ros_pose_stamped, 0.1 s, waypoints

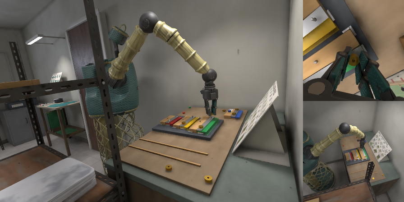R 762 -413 97, 0 1 -100, 98 20 0, 20. Camera 563 -1425 404, -17 97 -19, 98 15 -12
pose: {position: {x: 0.7618, y: -0.4127, z: 0.0972}, orientation: {x: -0.633, y: -0.774, z: -0.003, w: 0.004}}
gripper: {position: 0.0204}

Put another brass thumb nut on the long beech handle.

pose: {position: {x: 0.7620, y: -0.4134, z: 0.0929}, orientation: {x: -0.638, y: -0.770, z: -0.003, w: 0.002}}
gripper: {position: 0.0000}
